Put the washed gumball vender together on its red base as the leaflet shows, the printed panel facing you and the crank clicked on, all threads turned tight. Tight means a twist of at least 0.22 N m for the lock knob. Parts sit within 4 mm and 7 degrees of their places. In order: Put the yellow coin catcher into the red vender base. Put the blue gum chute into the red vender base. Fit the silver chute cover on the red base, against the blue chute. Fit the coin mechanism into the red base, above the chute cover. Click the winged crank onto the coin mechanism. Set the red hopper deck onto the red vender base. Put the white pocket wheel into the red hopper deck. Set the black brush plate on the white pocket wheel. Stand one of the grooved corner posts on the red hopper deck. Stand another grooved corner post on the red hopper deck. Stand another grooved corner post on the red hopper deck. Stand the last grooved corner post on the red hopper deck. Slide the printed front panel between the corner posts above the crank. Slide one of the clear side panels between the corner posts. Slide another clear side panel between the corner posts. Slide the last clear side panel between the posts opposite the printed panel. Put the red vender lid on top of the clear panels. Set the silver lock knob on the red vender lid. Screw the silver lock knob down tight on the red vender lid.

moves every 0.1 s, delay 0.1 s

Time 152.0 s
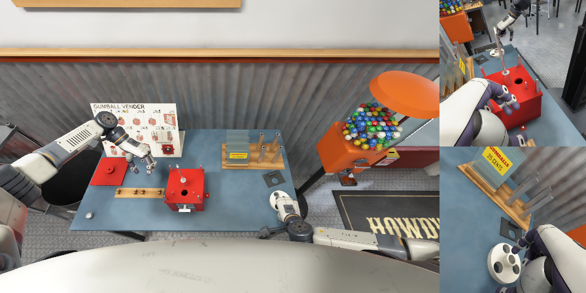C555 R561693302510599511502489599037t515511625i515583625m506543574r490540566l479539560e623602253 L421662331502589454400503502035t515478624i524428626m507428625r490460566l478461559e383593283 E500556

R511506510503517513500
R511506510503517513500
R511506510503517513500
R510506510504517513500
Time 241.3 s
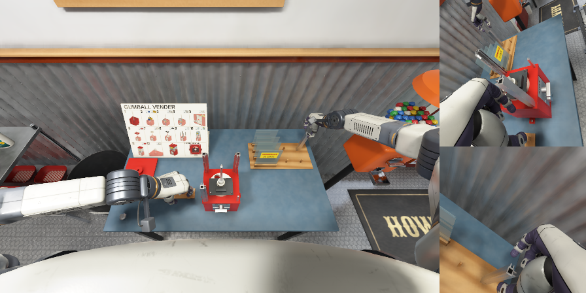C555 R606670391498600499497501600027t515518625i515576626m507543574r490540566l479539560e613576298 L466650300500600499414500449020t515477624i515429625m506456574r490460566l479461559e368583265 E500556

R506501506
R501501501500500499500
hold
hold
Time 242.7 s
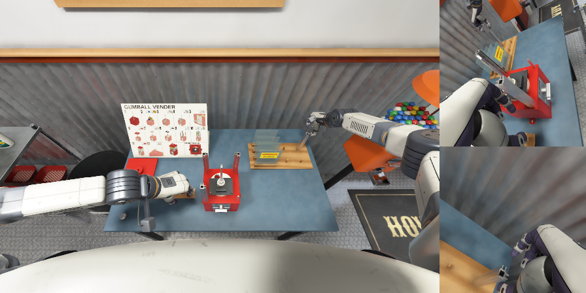C555 R609672394500600500499500600027t515518625i515576626m507543574r490540566l479539560e609580301 L467650300500600499414500449020t515477624i515429625m506456574r490460566l479461559e368583265 E500556

R500519500
R500515500
R501508500
hold
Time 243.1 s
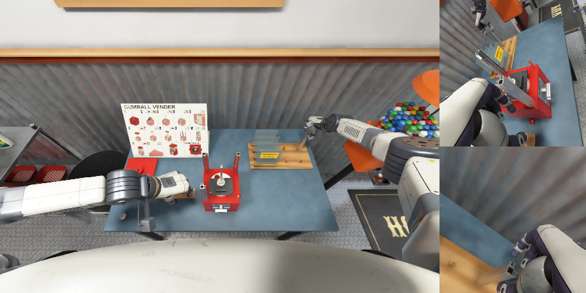C555 R609679394500600500499500600027t515518625i515576626m507543574r490540566l479539560e604587301 L466650300500600499414500449020t515477624i515429625m506456574r490460566l479461559e368583265 E500556

hold
Rt500506500i500493500
hold
Rt500506500i500493500
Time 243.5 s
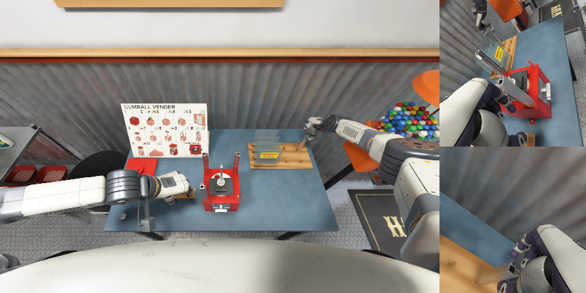C555 R609680394500600501499499600023t515520625i515573626m507543574r490540566l479539560e604588301 L466650300500600499414500449020t515477624i515429625m506456574r490460566l479461559e368583265 E500556

Rt500505500i500493500
Rt500505500i501493500
Rt500505500i501493500
Rt500506500i501493500
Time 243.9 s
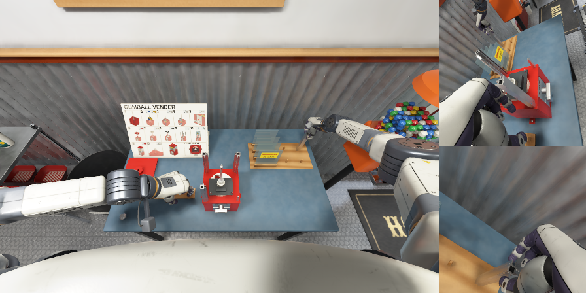C555 R609680394500600501499499600012t515527625i515564626m507543574r490540566l479539560e604588301 L467650300500600499414500449020t515477624i515429625m506456574r490460566l479461559e368583265 E500556

Rt500506500i501493500
Rt500503499i500495499
Rt500509497i501490496m500500499r500500499l500500499
Rt501515495i502485494m500500497r500500497l500500497
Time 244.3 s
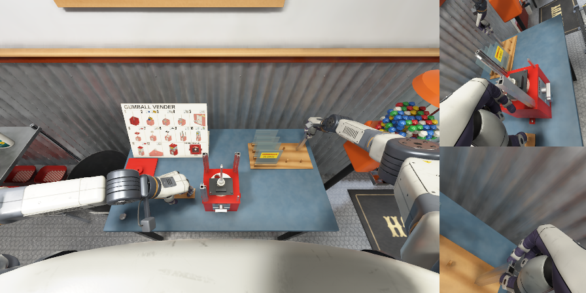C555 R609680394500600501499499600008t515529625i516561627m507543574r490540566l479539560e604588301 L467650300500600499414500449020t515477624i515429625m506456574r490460566l479461559e368583265 E500556

Rt502518494i503484494l501500497
R499499500m500500497r500500497
R499493500t502516495m500500497r500500497l501501497
R500486500m500500497e510484501
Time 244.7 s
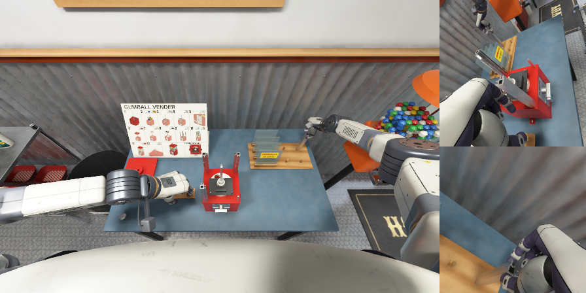C555 R609680394500600500499500600007t515530624i516560626m507543571r490540563l479539557e604588301 L466650300500600499414500449020t515477624i515429625m506456574r490460566l479461559e368583265 E500556

R501478500m500500497r500500497l500500498
R499473498m500500497r500500497l500500498
R496471492500497500500
R490473484500493500500m500500497r499501498l500501498
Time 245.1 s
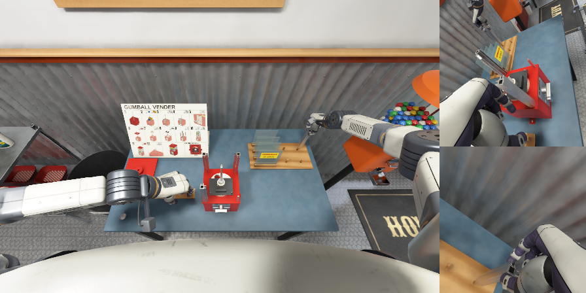C555 R609672393500600501499499600007t515530624i516560626m507543567r491540559l479540553e609580301 L466650300500600499414500449020t515477624i515429625m506456574r490460566l479461559e368583265 E500556

R481478471499488500500
R474481460499484500500e530472475 L500500500
R469482452499481500500m500501498r500501499l500501499e530475470
R467481449500479501500e528478467
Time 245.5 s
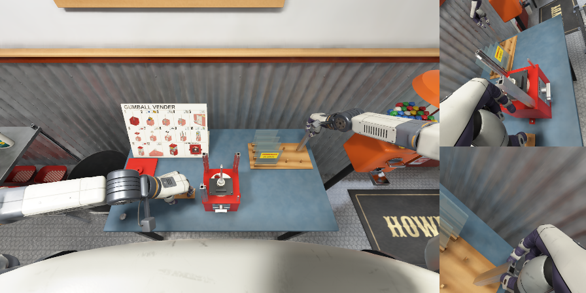C555 R602663382501600500482500598007t515530624i516560626m507543564r490541557l479541552e619569294 L466650300500600499414500449020t515477624i515429625m506456574r490460566l479461559e368583265 E500556

R466481449500479501500
R467482450500479501500m500501499r500501499
R466482450499479500500
R466481450499479500500
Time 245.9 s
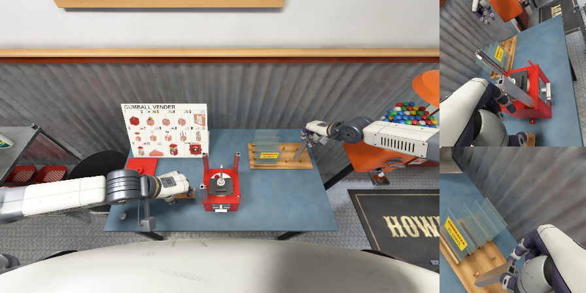C555 R589656363500600501456499590008t515530624i516560626m507545563r490542556l478541551e629562282 L466650300500600499414500449020t515477624i515429625m506456574r490460566l479461559e368583265 E500556

R464481452499479500500
R462481454499478501500
R458481458500478501500
R455481461500478501500e503492494
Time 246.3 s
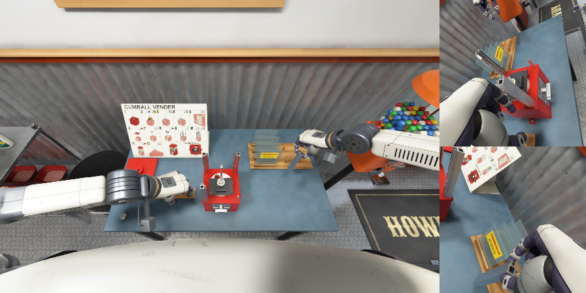C555 R578650346500600501436500577008t515530624i516560626m507545562r490542556l478541551e635559272 L466650300500600499414500449020t515477624i515429625m506456574r490460566l479461559e368583265 E500556

R452481465500478500500
R449481467499478500500
R447482470499478500500
R447482472499479500500
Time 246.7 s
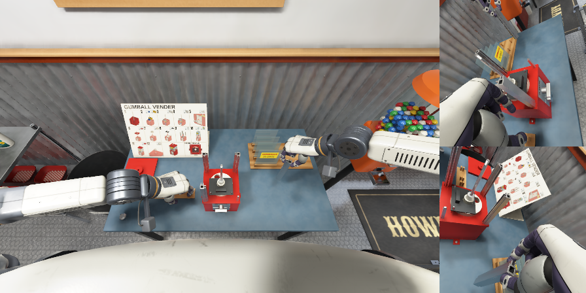C555 R558641330500600501415499553008t515530624i516560626m507545562r490542556l478541551e635556271 L466650300500600499414500449020t515477624i515429625m506456574r490460566l479461559e368583265 E500556

R446481474500479500500
R447481475500480500500
R446482474499480501500e480497537
R446482474499479501500e476494541
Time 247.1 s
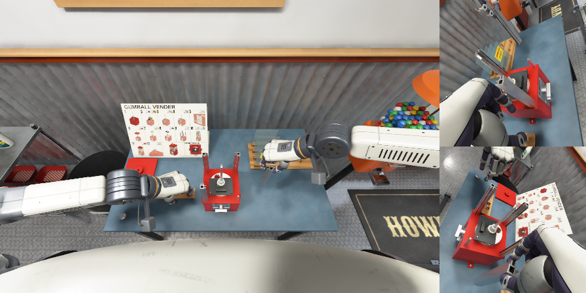C555 R537634320500600501404500528008t515530624i516560626m507545562r490542556l478541551e631556280 L466650300500600499414500449020t515477624i515429625m506456574r490460566l479461559e368583265 E500556

R451484476499481500500
R457486479500483500500
R468493484500488500500
R479500489500492501500
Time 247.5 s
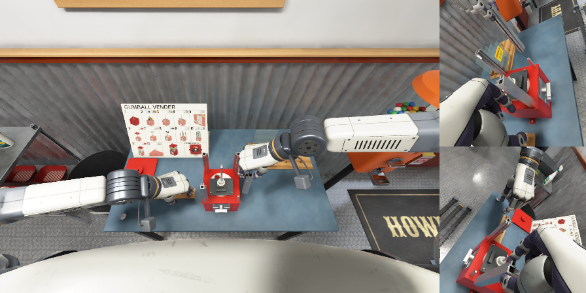C555 R519629311500600500400500503008t515530624i516560626m507545562r490542556l478541551e621555295 L467650300500600499414500449020t515477624i515429625m506456574r490460566l479461559e369583265 E500556

R491507495
R497510499
R500508500t503516495r500501500
hold
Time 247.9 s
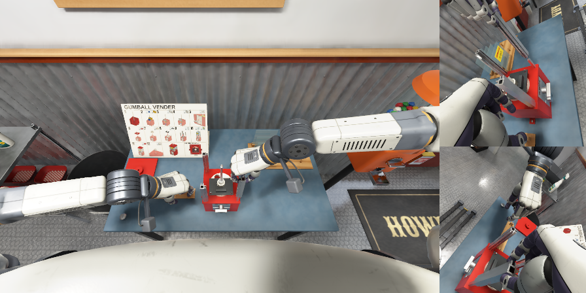C555 R515631309499600500400499499008t515530624i516560626m507545562r490542556l478541551e617557300 L466650300500600499414500449020t515477624i515429625m506456574r490460566l479461559e368583265 E500556

hold
hold
R500502500
R500504501501501501500
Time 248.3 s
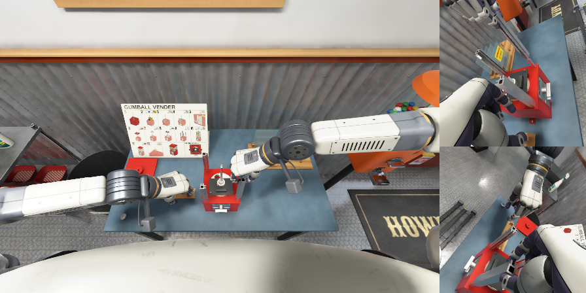C555 R515632309499600500400499499008t516530624i516560626m507545562r490543556l478541551e617557300 L467650300500600499414500449020t515477624i515429625m506456574r490460566l479461559e368583265 E500556

hold
hold
hold
R499500500
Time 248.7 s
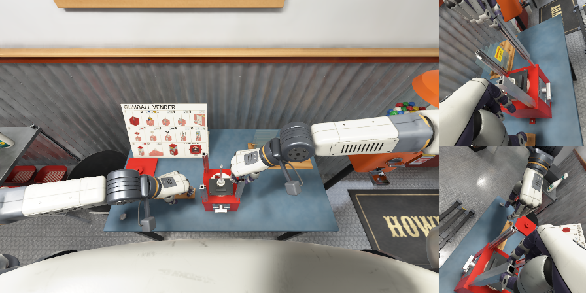C555 R515633309498600501400498500008t516530624i516560626m507545562r490543556l478541551e617558300 L466650300500600499414500449020t515477624i515429625m506456574r490460566l479461559e368583265 E500556

R499501500501499500500
R499502501
R499504501500499500500
R499505501
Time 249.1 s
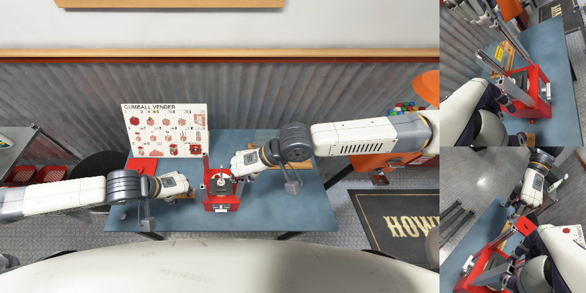C555 R515633309498600502400498499008t516530624i516560626m507545562r490543556l478541551e617558300 L466650300500600499414500449020t515477624i515429625m506456574r490460566l479461559e368583265 E500556

R500506500
R500506500
R500506499
R500505500
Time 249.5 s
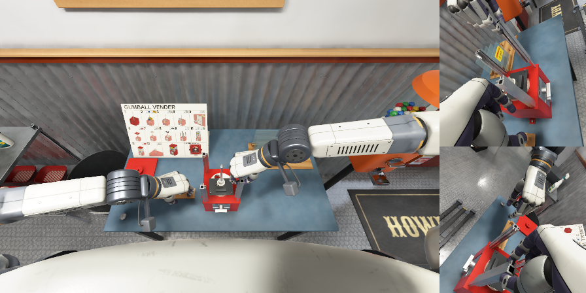C555 R515636309498600501400498498008t516530624i516560626m507545562r490543556l478541551e616559300 L466650300500600499414500449020t515477624i515429625m506456574r490460566l479461559e368583265 E500556

R500504500
R500503500
hold
hold
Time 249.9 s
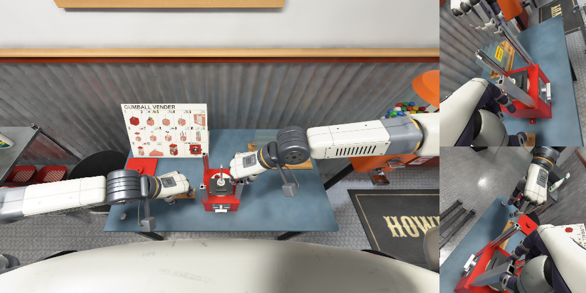C555 R515637309498600501400498498008t516530624i516560626m507545562r490543556l478541551e616560300 L466650300500600499414500449020t515477624i515429625m506456574r490460566l479461559e368583265 E500556

hold
R500508500
R500516500e496506503
R500522500
R500522500
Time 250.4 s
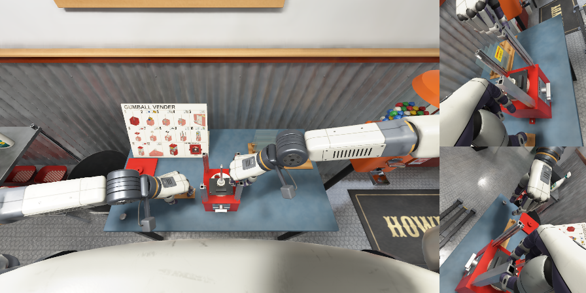C555 R515641309498600501400498498008t516530624i516560626m507545562r490543556l478541551e615562301 L466650300500600499414500449020t515477624i515429625m506456574r490460566l479461559e368583265 E500556

R500518500
R500513500
hold
R500502500
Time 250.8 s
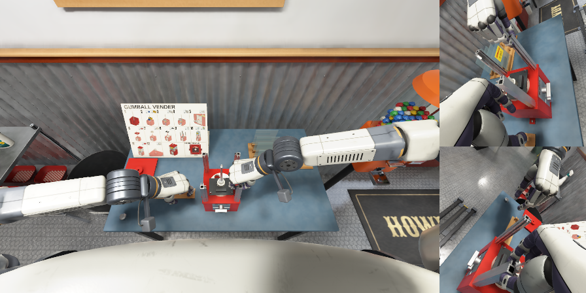C555 R515647309498600501400498498008t516530624i516560626m507545562r490543556l478541551e614565301 L466650300500600499414500449020t515477624i515429625m506456574r490460566l479461559e368583265 E500556

Rt501515495
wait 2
Rt501508498i501492497
Rt500500501i500500501
Rt500498500i500502500
Rt500496500i500504500
Rt500492499i500510499m500500502r500499502l500499501
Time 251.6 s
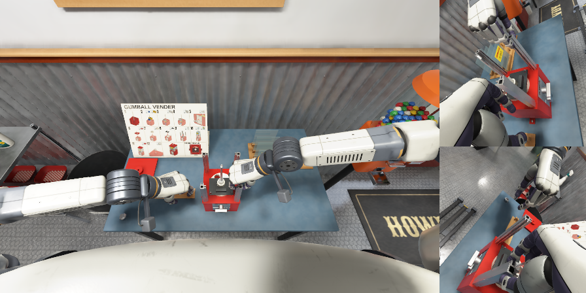C555 R515647309498600501400498498011t516528625i516562626m507545562r490543556l478541551e614565302 L466650300500600499414500449020t515477624i515429625m506456574r490460566l479461559e368583265 E500556

Ri499510499m500497504r500498504l501497503
Rt499498500i499506500m499498508r500499503l500498505
Rm499498508r500499506
Rm500500506l500500502
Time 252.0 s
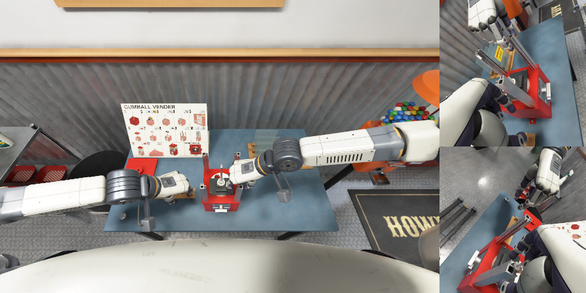C555 R515647309498600501400498498021t516522624i515572625m506543568r490541560l478539555e614565301 L466650300500600499414500449020t515477624i515429625m506456574r490460566l479461559e368583265 E500556

Rm500500502r500499505l501500502
Rm500501502r500500502
Rr500500502l500500502
Rl500500502
R500499500m500501501
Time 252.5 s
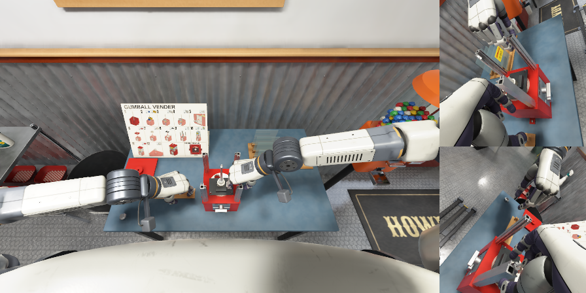C555 R515647309498600501400498498020t515523624i515572626m506543573r490541566l479539558e614565301 L466650300500600499414500449020t515477624i515429625m506456574r490460566l479461559e368583265 E500556

R500495500
R500488499m500500501l500500501
R500480499
R501476499
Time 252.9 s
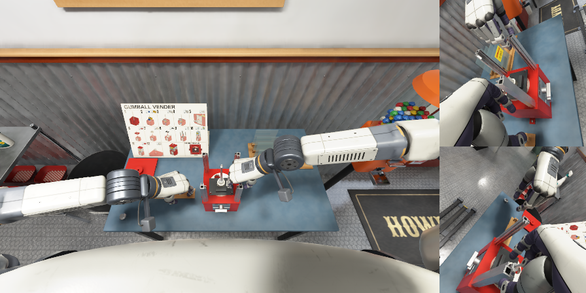C555 R515644309498600501400498498020t515523624i515572626m506544574r490541566l479539559e614564301 L466650300500600499414500449020t515477624i515429625m506456574r490460566l479461559e368583265 E500556

R501477500
R500482500
R500490500
hold
